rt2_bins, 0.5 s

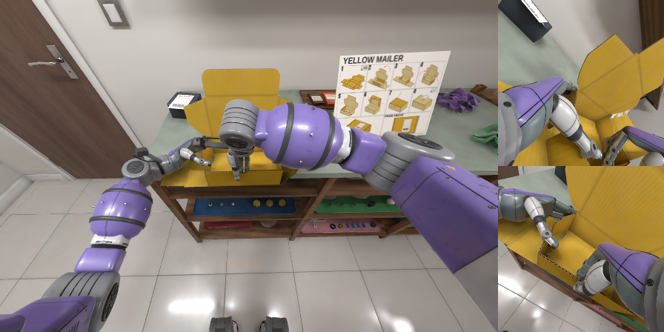R 465 36 917, -24 0 -97, 97 4 -24, 1, tips 15 35 125, 22 51 126, 4 52 123, -13 51 122. L 553 120 926, -3 -100 -5, -99 3 12, 96, tips 18 18 120, 21 -112 120, 4 -113 122, -12 -111 119. Base. Head 0 50. Camera 160 0 1316, 64 0 -77, 0 -100 0

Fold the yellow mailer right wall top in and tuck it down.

0 128 128 128 128 128 128 186 128 117 128 128 139 128 128 139 129 128 138 128 128 128 128 128 128 128 0 126 129 128 128 128 128 128 128 128 129 126 127 128 128 128 128 128
